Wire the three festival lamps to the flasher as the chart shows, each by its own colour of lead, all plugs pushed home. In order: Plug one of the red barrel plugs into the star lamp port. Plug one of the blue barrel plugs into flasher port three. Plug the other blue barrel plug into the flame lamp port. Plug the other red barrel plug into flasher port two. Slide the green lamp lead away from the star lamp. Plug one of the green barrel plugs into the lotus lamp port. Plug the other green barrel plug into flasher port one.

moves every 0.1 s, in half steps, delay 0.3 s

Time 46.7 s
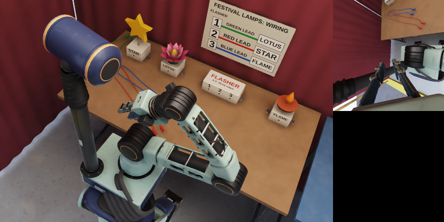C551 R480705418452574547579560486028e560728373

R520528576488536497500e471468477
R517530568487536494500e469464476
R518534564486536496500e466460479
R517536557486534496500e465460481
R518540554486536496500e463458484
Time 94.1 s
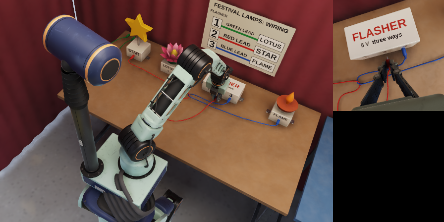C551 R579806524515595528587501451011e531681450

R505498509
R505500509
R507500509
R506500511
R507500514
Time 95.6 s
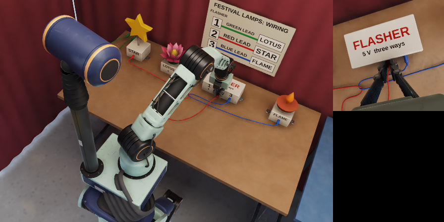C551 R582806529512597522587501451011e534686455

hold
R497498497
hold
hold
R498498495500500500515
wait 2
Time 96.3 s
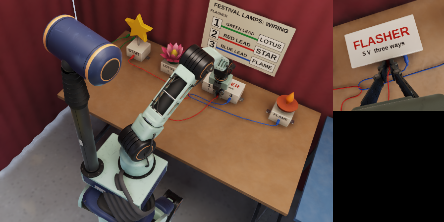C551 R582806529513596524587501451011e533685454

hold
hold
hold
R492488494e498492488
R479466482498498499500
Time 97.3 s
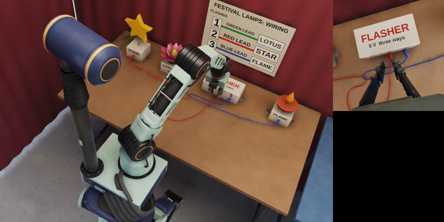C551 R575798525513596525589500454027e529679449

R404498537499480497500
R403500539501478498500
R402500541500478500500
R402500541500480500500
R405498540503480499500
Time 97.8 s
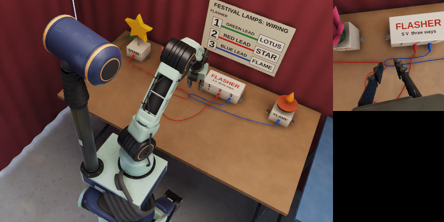C551 R548794532510596527595498470038e517673448

R405498540503480499500
R402500541501478498500
R405500540501480498500
R403500539503480499500
R400502540503478499500
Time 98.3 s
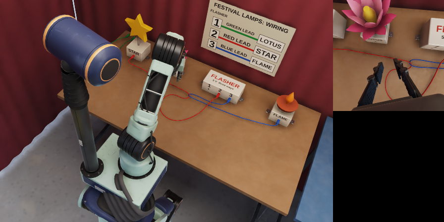C551 R522794543506595529599497489038e509672453

R402504541500478500500
R403504539499480502500
R404506537499480502500
R401506538499478502500e486524542
R405508540497478501500e488528543
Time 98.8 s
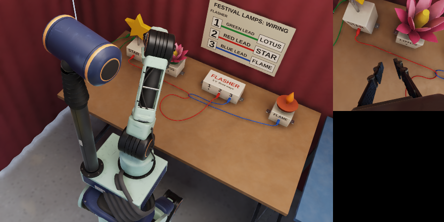C551 R495794553502595530599495509038e502675461

R403508539499478502500e483530545
R403508539499480502500
R400506540498480504500
R400508540500478504500
R405508538501478503500
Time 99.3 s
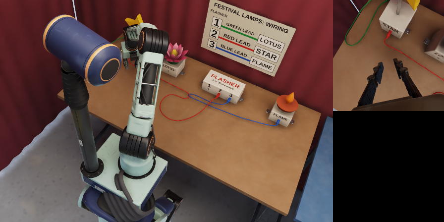C551 R468796564495596528596497529038e497681472

R405506538501480503500
R405506538501480503500
R408506537501480503500
R419506533503482503500
R440506524503486503500
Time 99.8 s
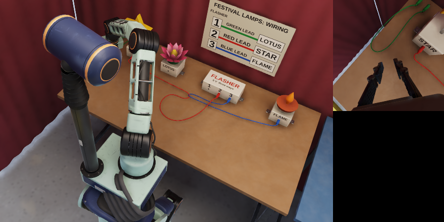C551 R441798574487596525588499547038e489693485

R465502516
R486500507502498501500
hold
R501500498
hold
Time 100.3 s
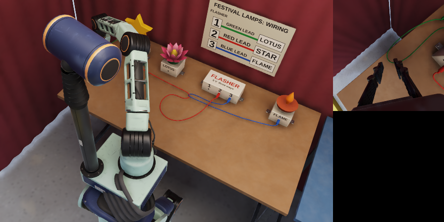C551 R425799581482596524582500558038e480703493

R498512504
R495536511
R491552516
R489550515
R493536510
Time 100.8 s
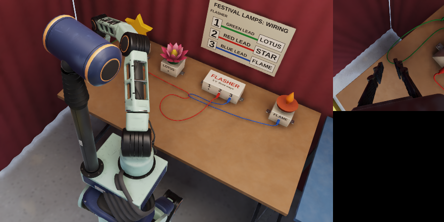C551 R424801582482595524581500558038e480704494

R496524505
R498514504
R499506502
hold
R499506502500500500490
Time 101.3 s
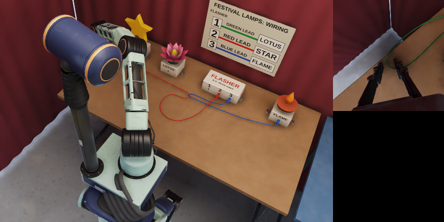C551 R423811584482595524581500558038e477711498

R499506502500500500490
R499506502500500500490
R500506500500500500471
hold
hold
hold
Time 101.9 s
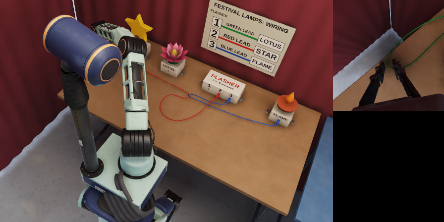C551 R422811585482595524581500558028e477712498

hold
hold
hold
R496480483
R492460464
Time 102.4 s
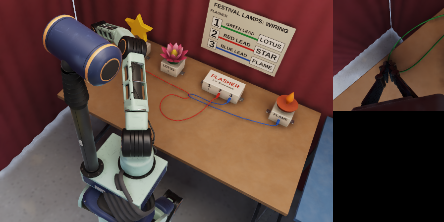C551 R422812585482595524581500558003e477712498

R483454443502502501500
R476468424502504501500e502432455
R471482411e494436452
R470492409501502498500e484444452
R473502406501502498500
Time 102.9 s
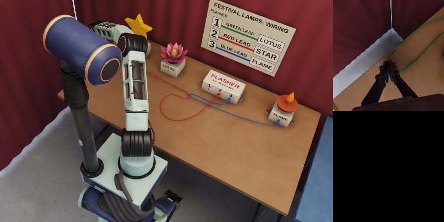C551 R420806577482595525582500558003e478703493

R477508405500502500500
R484514406
R487518408497502501500
R492520407
R496522409496502500500
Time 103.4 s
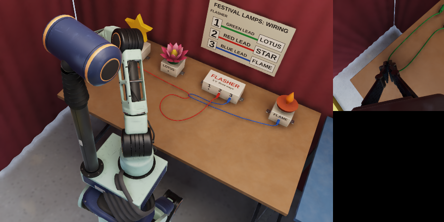C551 R413804552483594528583499555003e474687479

R498518429496502500500
R498514449
R499508471497500501500
hold
hold
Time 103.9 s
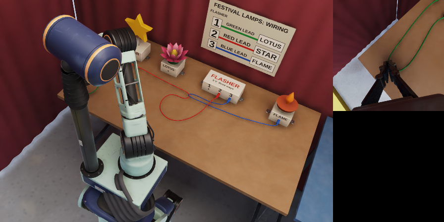C551 R412809529482595527584500554003e469679468

hold
hold
R500500500500500500524
hold
hold
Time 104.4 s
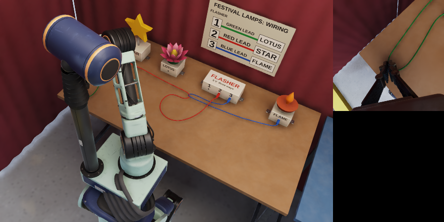C551 R412810524482595526584501554003e468678467

hold
hold
hold
R502496501
R503474503500502500500
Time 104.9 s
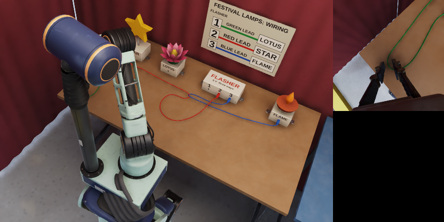C551 R412810524482595526584501554027e468678467

R508450512500506500500
R521438533499514502500
R534444554498524506500
R542462570498530506500
R546482576498532506500
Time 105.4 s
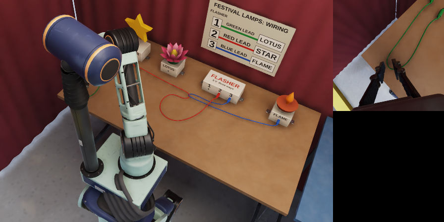C551 R412804525483595526585501552027e471676464

R548494577499534506500
R548500577500534504500
R548502577503534503500
R548506577503534503500
R546508576505534504500
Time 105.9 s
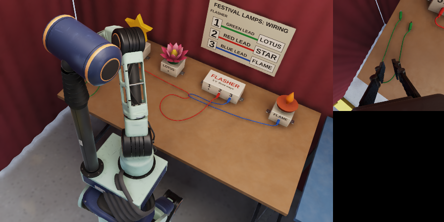C551 R425796546486595529597507523027e476677467

R547510574507534503500
R544510571508532501500
R541510567508530501500
R534510554506524502500
R524506536506516502500e499516517
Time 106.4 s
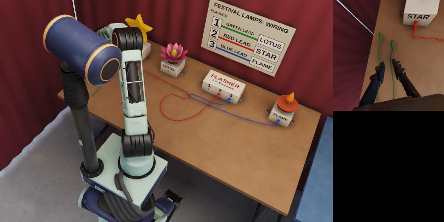C551 R438798567494593536599510491027e475683475

R513502521504510500500e501508509
Re497502501
hold
hold
R501524509500496500500
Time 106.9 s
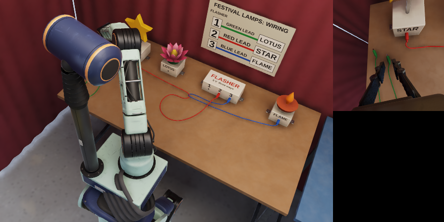C551 R444799578499592540596512475027e474689481

R499546517500492500500
R498552519
R500542515
R499528513
R501518509
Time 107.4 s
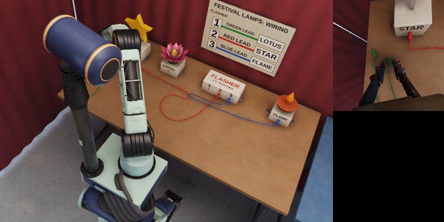C551 R444804580498592540597512478027e473692484

R500508504
hold
hold
R499506502500498500473
hold
hold
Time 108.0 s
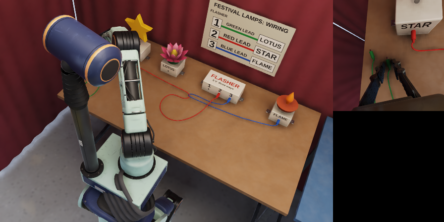C551 R444811582498592540597512478027e472697488

hold
hold
hold
R501500498
R512480492499502502500
